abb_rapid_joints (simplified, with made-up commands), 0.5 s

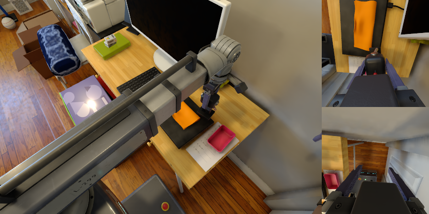R joints 0 124 158 0 -90 0, 732 -172 165, 0 0 -100, 0 -100 0, 80. L joints 3 56 71 0 -90 98, 577 195 165, 0 0 -100, 98 19 0, 50. Torso joints 654. Camera 247 7 717, 27 44 -86, 79 -61 -7
T_ROB_R: MoveAbsJ [0.1,123.5,158.0,0.0,-90.1,-0.1], v10, fine, tool0;
T_ROB_R: g_MoveTo 80.0;
T_ROB_L: MoveAbsJ [2.9,55.6,70.7,0.2,-89.9,98.1], v10, fine, tool0;
T_ROB_L: g_MoveTo 49.7;
Set_torso [653.9];

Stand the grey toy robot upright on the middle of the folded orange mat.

T_ROB_L: MoveAbsJ [14.7,35.1,49.8,0.0,-90.0,75.1], v300, fine, tool0;
T_ROB_L: g_MoveTo 45.1;
